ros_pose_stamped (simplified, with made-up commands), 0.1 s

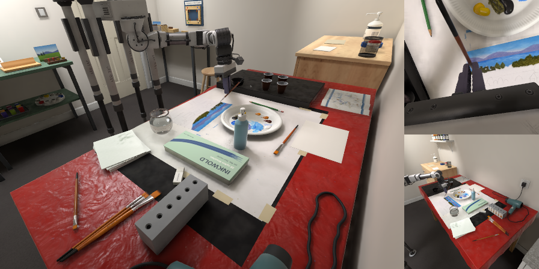R 766 79 74, 15 0 -99, 8 -100 2, 5. Base. Camera 1239 -641 417, -55 61 -56, 76 64 -4
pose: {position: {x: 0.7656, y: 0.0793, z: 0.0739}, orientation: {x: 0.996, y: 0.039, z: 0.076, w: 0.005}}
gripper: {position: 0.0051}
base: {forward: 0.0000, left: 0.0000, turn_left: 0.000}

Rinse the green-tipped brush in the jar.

pose: {position: {x: 0.7637, y: 0.0583, z: 0.0749}, orientation: {x: 0.996, y: 0.039, z: 0.074, w: 0.005}}
gripper: {position: 0.0000}
base: {forward: 0.0002, left: 0.0000, turn_left: 0.000}
